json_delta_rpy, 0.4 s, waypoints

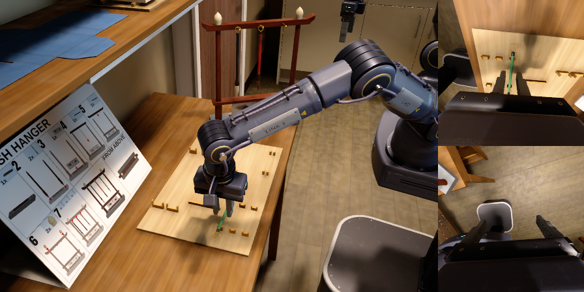R 369 -248 1039, 0 0 -100, 0 -100 0, 110. L 446 585 852, 3 -17 -98, 99 17 0, 22. Base. Camera 142 1186 1498, 38 -73 -57, -89 -46 -1

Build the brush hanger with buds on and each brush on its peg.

{"right": {"position": {"x": 0.1, "y": 0.0, "z": 0.0}, "rotation": {"roll": 0.0, "pitch": -0.1, "yaw": 0.0}}, "left": {"position": {"x": 0.2, "y": -0.4, "z": -27.8}}}
